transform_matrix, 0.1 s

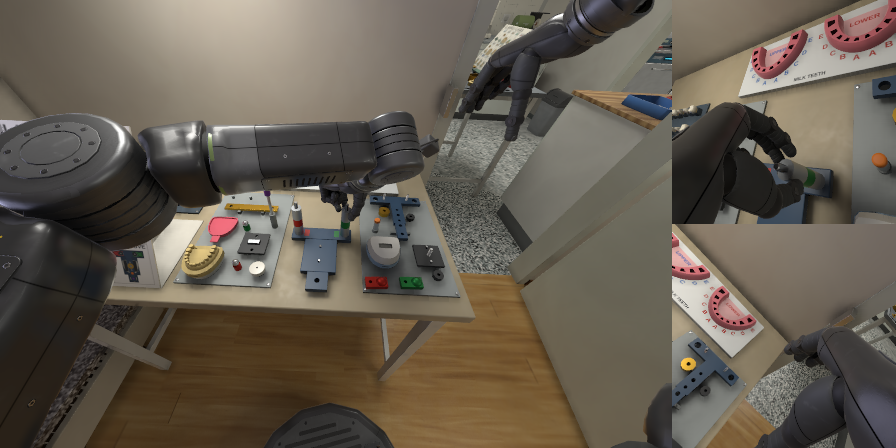R 507 -358 1107, 0 0 -100, 100 0 0, 96, tips 15 -12 123, 21 106 124, 4 106 125, -13 107 122, -28 104 102. L 517 -126 917, 0 0 -100, -94 -34 0, 22, tips 16 -28 124, 24 -66 125, 6 -65 125, -10 -41 61, -22 -40 55. Base. Camera 170 -21 1250, 67 -16 -72, -20 -98 3
right matrix: 0.000 1.000 -0.003 0.507 1.000 0.000 0.002 -0.358 0.002 -0.003 -1.000 1.107; gripper: 0.096; thumb: 0.015 -0.012 0.123; index: 0.021 0.106 0.124; middle: 0.004 0.106 0.125; ring: -0.013 0.107 0.122; little: -0.028 0.104 0.102
left matrix: 0.337 -0.941 0.003 0.517 -0.941 -0.337 -0.004 -0.126 0.005 -0.002 -1.000 0.917; gripper: 0.022; thumb: 0.016 -0.028 0.124; index: 0.024 -0.066 0.125; middle: 0.006 -0.065 0.125; ring: -0.010 -0.041 0.061; little: -0.022 -0.040 0.055
base: 0.000 0.000 0.000

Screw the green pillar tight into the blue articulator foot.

right matrix: 0.001 1.000 -0.002 0.506 1.000 -0.001 0.002 -0.358 0.002 -0.002 -1.000 1.107
left matrix: 0.763 -0.646 -0.005 0.516 -0.646 -0.763 -0.001 -0.127 -0.003 0.004 -1.000 0.917; gripper: 0.015; thumb: 0.015 -0.028 0.124; index: 0.024 -0.062 0.125; middle: 0.006 -0.061 0.125; ring: -0.010 -0.040 0.066; little: -0.021 -0.039 0.060
